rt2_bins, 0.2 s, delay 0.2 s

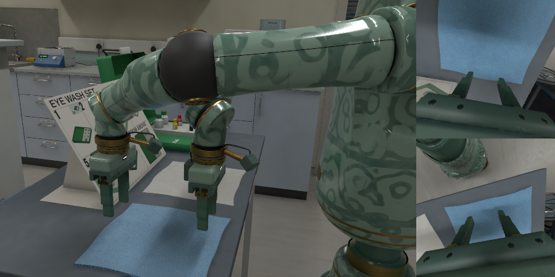R 372 146 892, -1 0 -100, 4 100 0, 55. L 569 147 891, -1 1 -100, 4 100 1, 55. Base. Camera 249 758 1249, 19 -94 -30, -98 -21 3

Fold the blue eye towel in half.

0 128 129 113 127 129 123 128 129 128 114 127 128 125 128 128 128 128
